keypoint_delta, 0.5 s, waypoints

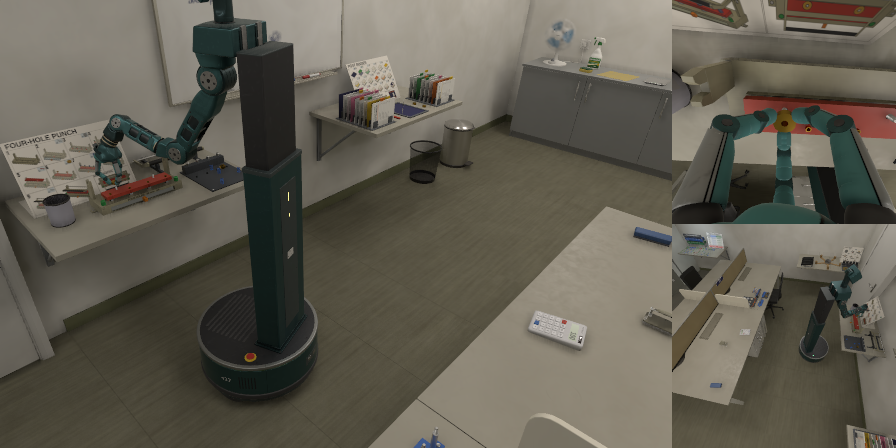R -874 854 1722, 0 100 0, 94 0 35, 21, tips 0 -18 152, 17 10 152, -16 9 152. Base. Camera 950, 1 52 86, 100 -2 0

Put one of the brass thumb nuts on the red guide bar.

R504506497507499511479499501t500511495i485491492m512493494 B500500500
